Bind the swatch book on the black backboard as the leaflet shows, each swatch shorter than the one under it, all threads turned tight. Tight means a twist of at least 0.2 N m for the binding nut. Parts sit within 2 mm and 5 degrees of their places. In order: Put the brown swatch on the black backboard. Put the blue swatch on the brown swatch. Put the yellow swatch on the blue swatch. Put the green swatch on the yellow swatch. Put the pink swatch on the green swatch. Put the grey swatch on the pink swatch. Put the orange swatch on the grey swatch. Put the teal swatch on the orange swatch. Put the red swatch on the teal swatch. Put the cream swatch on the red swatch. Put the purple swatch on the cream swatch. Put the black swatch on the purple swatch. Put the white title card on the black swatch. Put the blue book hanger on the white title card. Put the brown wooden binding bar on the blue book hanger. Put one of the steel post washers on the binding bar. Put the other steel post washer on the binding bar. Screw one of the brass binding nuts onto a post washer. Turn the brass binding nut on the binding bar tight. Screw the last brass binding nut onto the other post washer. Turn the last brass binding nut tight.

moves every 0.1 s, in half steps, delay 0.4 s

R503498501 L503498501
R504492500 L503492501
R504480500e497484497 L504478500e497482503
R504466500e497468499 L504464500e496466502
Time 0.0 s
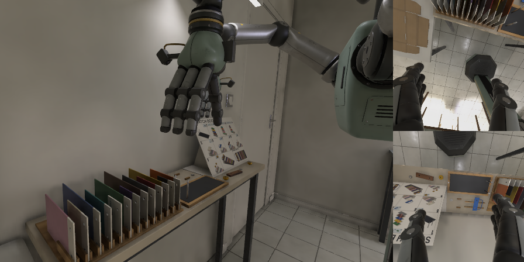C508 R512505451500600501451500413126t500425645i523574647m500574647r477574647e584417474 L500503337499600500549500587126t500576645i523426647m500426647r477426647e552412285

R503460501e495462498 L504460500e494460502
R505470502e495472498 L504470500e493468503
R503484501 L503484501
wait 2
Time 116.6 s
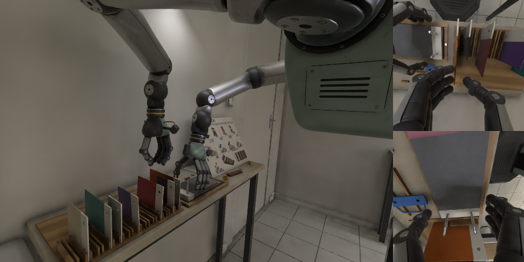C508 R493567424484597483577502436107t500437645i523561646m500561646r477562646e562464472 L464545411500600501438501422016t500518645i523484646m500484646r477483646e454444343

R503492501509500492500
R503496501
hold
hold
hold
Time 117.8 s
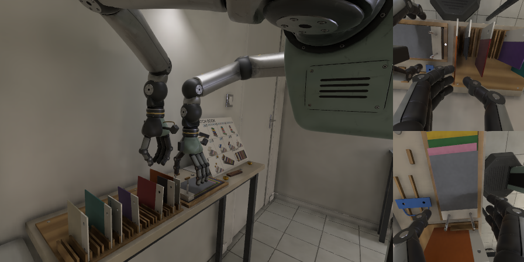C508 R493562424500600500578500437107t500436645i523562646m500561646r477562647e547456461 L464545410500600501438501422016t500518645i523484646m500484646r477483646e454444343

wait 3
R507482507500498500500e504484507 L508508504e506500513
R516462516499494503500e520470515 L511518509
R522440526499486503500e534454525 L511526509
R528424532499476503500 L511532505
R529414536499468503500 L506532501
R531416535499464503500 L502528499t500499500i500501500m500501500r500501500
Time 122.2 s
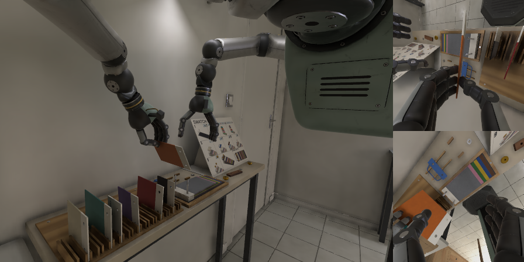C508 R499525431491599494595511529107t500436645i523562646m500561646r477562647e568430470 L465530412539578549452562439000t500508644i523493646m500493646r477493646e444453305

R478506471498464504500 L508512504530500477500e508550483
R477506470499466506500 L507512507532500476500
R482506469499466506500 L507512507531500474500
R486504476499472503500 L509510506529500475500
R492504484499482503500 L510510508529498478500
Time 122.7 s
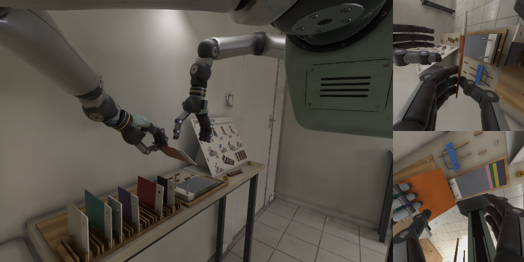C508 R494526424490599490579514560107t500436645i523562646m500561646r477562647e563430467 L466533413553551568469586460000t500508644i523494646m500493646r477493646e445467293

R497502492499492503500 L509508506524498482500
L508506504517500486500
L505500504510500493500
hold
hold
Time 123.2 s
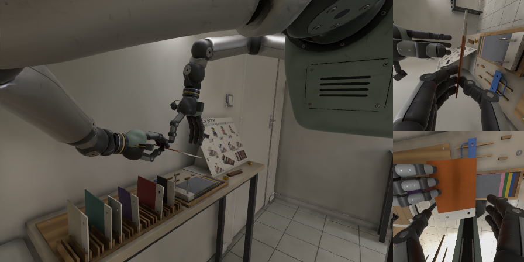C508 R489528418490599487561517577107t500436645i523562646m500561646r477562647e557430463 L468536415561518577489598485000t500508644i523494646m500493646r477492646e449482291

L503500498
R503498501
hold
R504498502 L504498502
hold
R504498502
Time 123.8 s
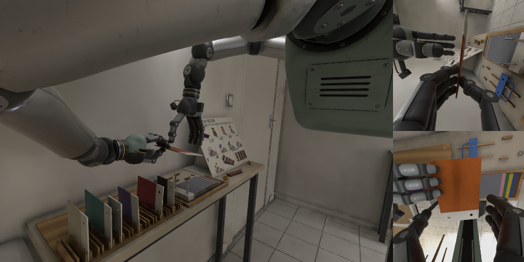C508 R488528418490599487561517577107t500436645i523562646m500561646r477562647e556430463 L468536415562511578493599491000t500508644i523494646m500493646r477492646e450487292

hold
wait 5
R504508499499500503500r500499500
R503520498497500507500
R504534495496500508500e502522511
R501542494496500508500t500503500i500498500m500497500r500498500
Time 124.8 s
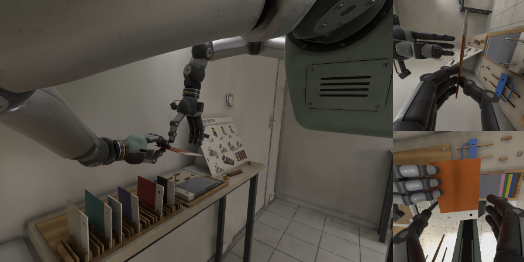C508 R489527418490599487561517577107t500436645i523562646m500561646r477562647e557430463 L468536415562511578493599491000t500508644i523494646m500493646r477492646e450487292

R498540494t500506500i500495500m500494500r500495500
R498534494i500495500m500494500r500495500
R499524496i500495500m500494500r500495500
R501514497i500495500r500495500
R502506499t500502500
